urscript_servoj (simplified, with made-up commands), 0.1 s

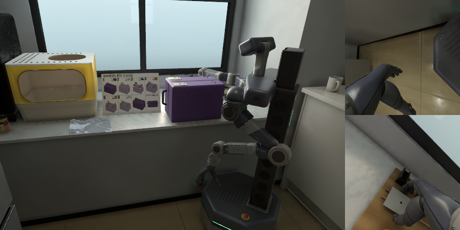R joints 43 87 -85 22 67 -55 28, 667 -586 700, 0 0 -100, 73 -69 0, 63, tips 15 8 124, 24 85 125, 6 86 125, -10 40 66, -22 39 59. L joints -13 -57 17 129 0 -63 -1, 127 306 485, -44 26 -86, -90 -4 44, 96, tips 15 12 123, 21 -106 124, 4 -106 125, -13 -107 122, -28 -104 102. Torso joints 310. Base. Camera -208 1329 1392, 46 -79 -41, -86 -51 3
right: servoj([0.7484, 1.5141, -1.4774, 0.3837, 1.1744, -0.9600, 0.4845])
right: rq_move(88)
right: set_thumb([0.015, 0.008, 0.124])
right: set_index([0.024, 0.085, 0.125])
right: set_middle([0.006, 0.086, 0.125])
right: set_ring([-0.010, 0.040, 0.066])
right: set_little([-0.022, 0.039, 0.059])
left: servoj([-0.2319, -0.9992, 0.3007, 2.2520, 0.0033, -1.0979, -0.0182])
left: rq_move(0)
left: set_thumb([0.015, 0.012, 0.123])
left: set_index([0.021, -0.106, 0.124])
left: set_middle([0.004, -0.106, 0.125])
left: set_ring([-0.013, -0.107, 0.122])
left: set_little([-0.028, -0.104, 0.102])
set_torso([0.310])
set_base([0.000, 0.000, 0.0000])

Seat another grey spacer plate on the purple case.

right: servoj([0.7494, 1.5135, -1.4764, 0.3818, 1.1751, -0.9588, 0.4816])
right: rq_move(110)
right: set_thumb([0.015, 0.013, 0.124])
right: set_index([0.024, 0.080, 0.125])
right: set_middle([0.006, 0.081, 0.125])
right: set_little([-0.022, 0.039, 0.060])
set_base([0.000, 0.000, 0.0002])
